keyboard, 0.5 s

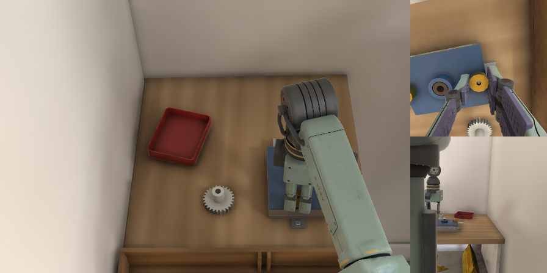R 111 933 603, 0 100 0, -22 0 -97, 25. Camera 992, -5 78 62, 100 6 0

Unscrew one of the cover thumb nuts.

> q62 x25
